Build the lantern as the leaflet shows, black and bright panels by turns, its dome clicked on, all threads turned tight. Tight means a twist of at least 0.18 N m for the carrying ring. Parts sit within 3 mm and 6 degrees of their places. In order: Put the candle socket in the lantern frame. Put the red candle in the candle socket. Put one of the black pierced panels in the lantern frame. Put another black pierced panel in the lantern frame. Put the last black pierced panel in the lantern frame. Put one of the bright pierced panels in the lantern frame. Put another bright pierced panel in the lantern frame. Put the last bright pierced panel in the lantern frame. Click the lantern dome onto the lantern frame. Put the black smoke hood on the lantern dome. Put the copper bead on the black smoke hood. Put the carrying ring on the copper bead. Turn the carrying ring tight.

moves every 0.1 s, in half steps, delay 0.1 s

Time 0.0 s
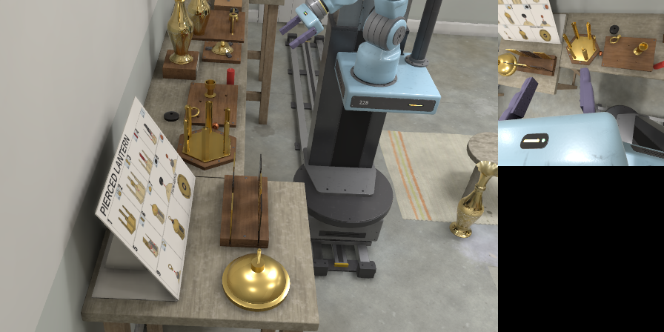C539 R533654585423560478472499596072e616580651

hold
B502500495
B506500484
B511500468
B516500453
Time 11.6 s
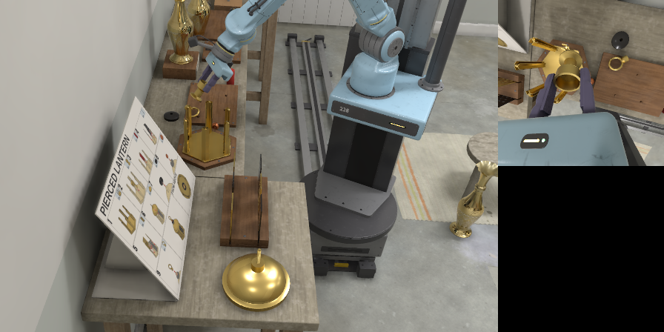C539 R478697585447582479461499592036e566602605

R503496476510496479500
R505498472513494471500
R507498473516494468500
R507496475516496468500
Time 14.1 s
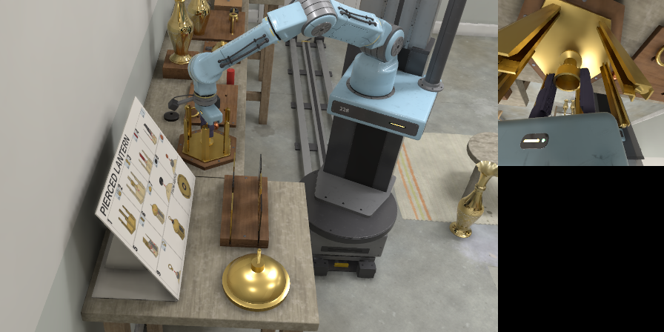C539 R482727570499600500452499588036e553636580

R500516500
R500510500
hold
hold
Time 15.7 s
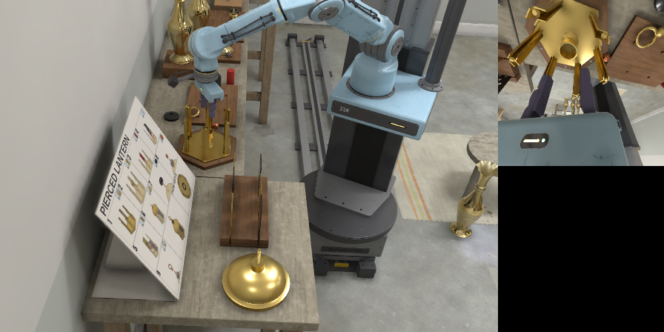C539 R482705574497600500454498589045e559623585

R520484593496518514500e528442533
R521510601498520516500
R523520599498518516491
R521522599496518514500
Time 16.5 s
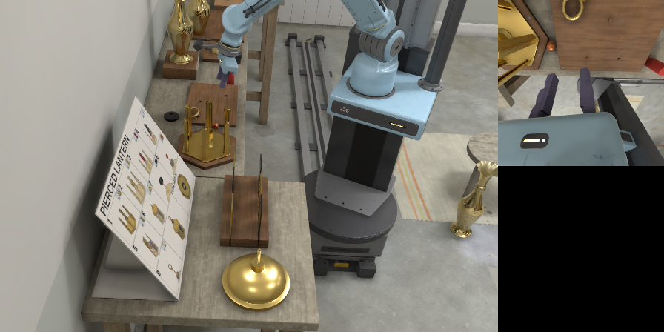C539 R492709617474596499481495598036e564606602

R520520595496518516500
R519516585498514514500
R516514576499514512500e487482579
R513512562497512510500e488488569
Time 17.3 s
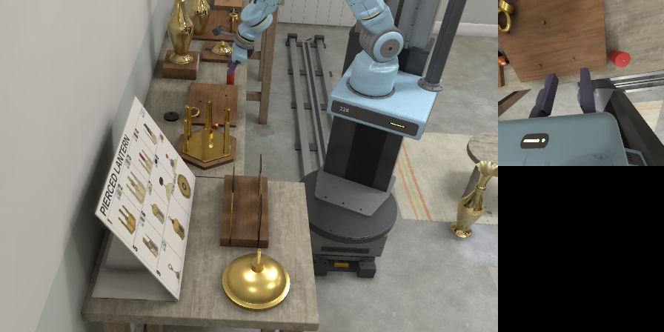C539 R498715646460591503501497600036e560599631

R507510541499506506500
R512514558499510510500
R514514574499514512500
R514514570499512512500
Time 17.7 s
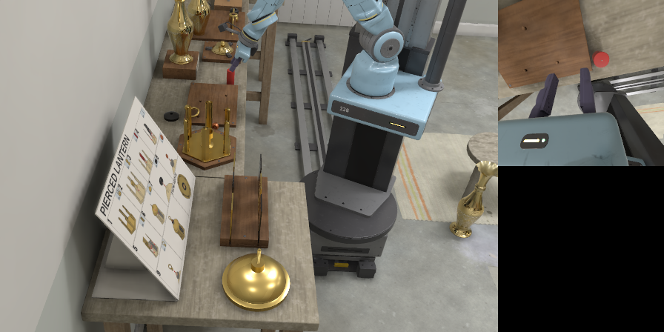C539 R500718659454589505508499600036e556602629

R512516556499510510500
R506518533
R501516512500502502500
R502512504
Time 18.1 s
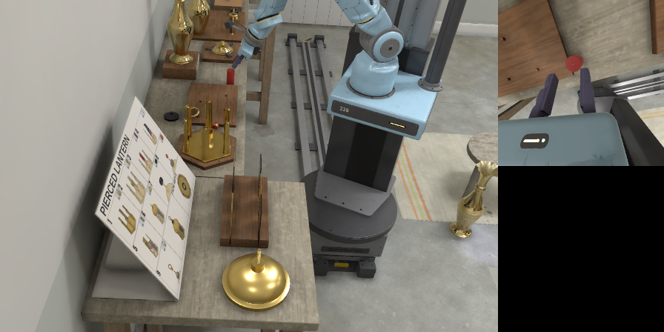C539 R502722667450586507513500599036e551607629

R502506500
R500502500
hold
hold
R494512499
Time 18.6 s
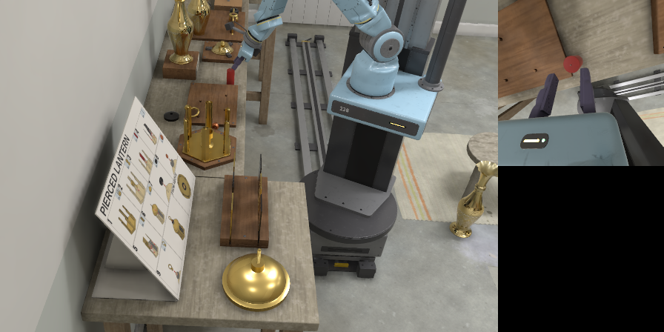C539 R502722667450586507513500599036e550608629

R488524501
R486532502
R486532500
R488528499
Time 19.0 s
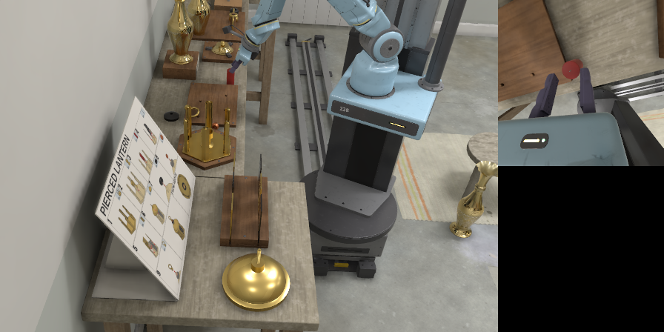C539 R500727667450586507513500599036e546612628

R490522497
R496510500500502500500
hold
hold
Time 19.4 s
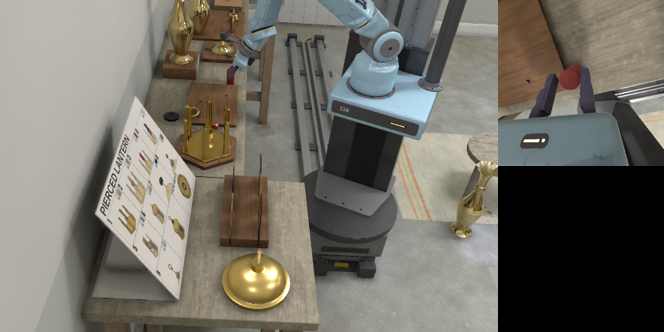C539 R498732667450586507514500599036e542616627

R500500500500500500483
hold
hold
hold
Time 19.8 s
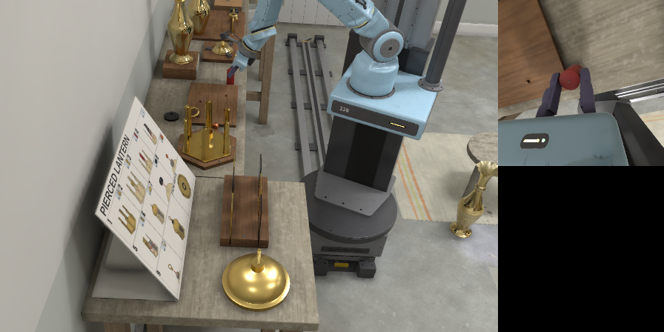C539 R498732667450586507514500599027e542616627

hold
hold
R500500500500500500490
hold
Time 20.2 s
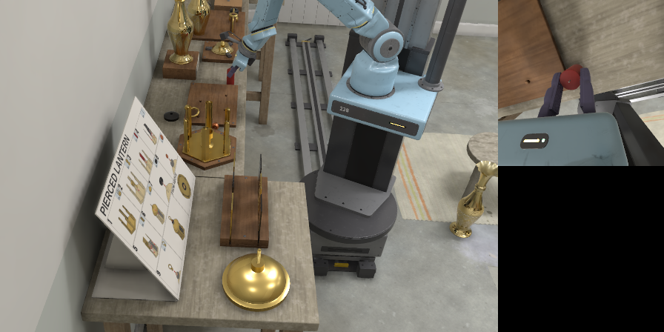C539 R498732667450586507514500599026e542616627

hold
hold
hold
R500482500
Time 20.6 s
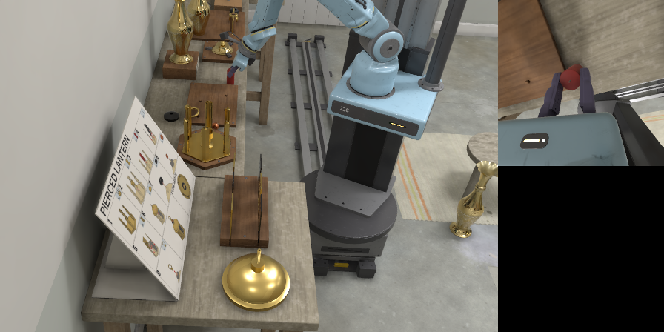C539 R498732667450586507514500599026e542616627

R500462500
R502436500
R500416498
R499410490
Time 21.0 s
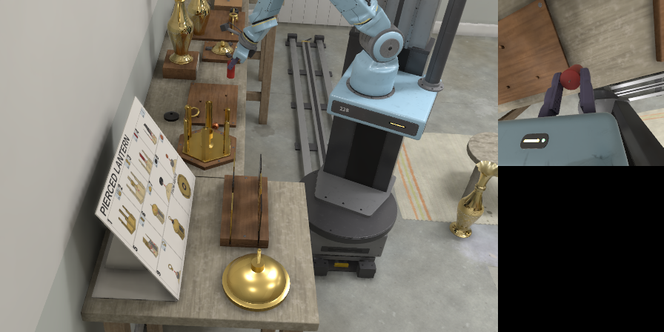C539 R498719666450586507514500599026e552605630

R498414482498500498500e583430546
R495434469500500498500e568448540
R492458461e544470517
R491478453500500500500e526486501
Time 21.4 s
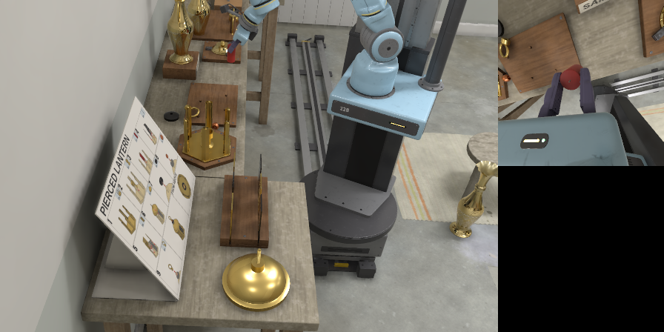C539 R498704662451587507514500599026e565595637

R493482453e521488496
R494484447500502500500e514492485
R491490439e507500456
R491494437500502500500
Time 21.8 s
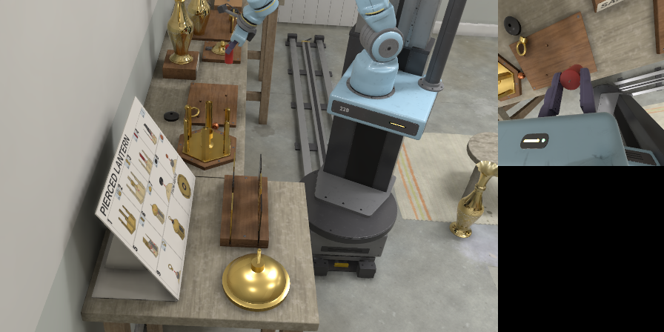C539 R496701650451587508515500599026e570592636

R490494430
R488492426500502500500e512514415
R489492420e516516415
R488490414502504500500e520520412
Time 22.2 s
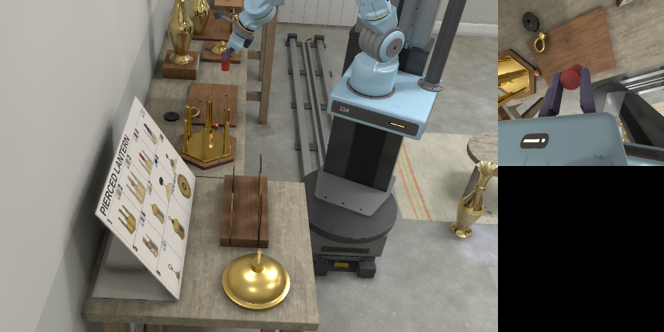C539 R493699635451587508516500599026e571594619

R486490406e523528402
R485490400500504500500e528536394
R485490398500504500500
R485490398
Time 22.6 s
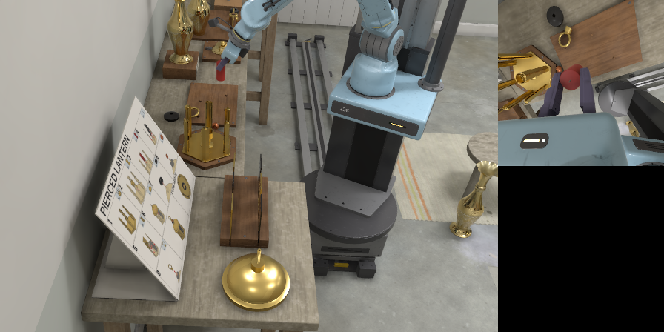C539 R490697614451587510518499598026e576600598

R485488398500504500500
R485488400
R484490396500502500500
R485498402500502502500
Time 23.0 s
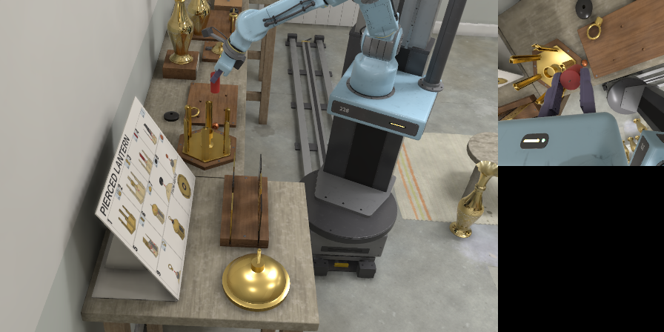C539 R487694588451587511520499598026e584613575

R485512402500504502500
R487540420
R490566443
R495568471500500500500
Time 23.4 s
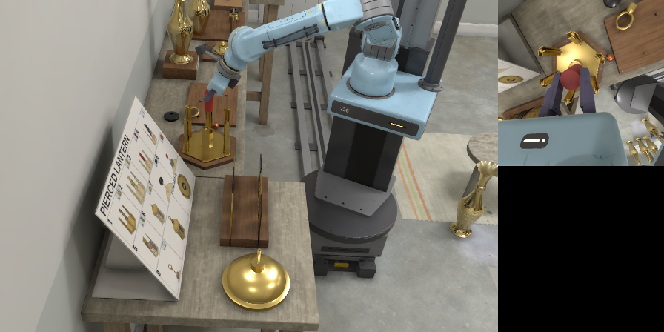C539 R484700572451586512522499598026e585623566

R499556490
R500538498
R500522502
R500510500
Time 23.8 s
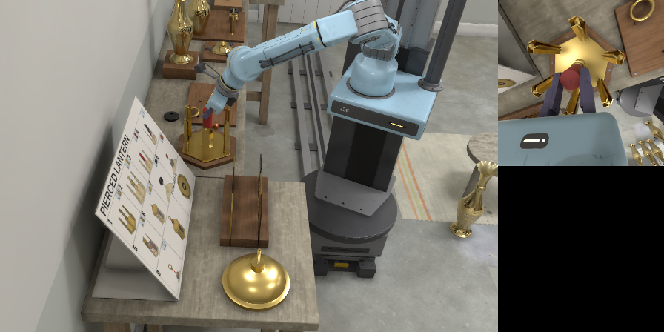C539 R484711569451586512522499598026e582631562

R500504500
R500502500
hold
hold
R500508500
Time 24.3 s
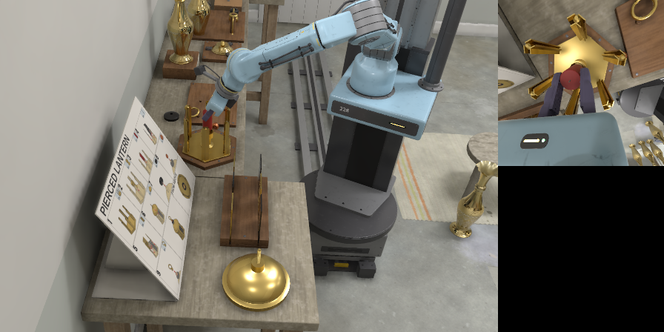C539 R484712569451586512522499598026e582631562

R500516500
R498522500e492504501
R500522500
R500522500
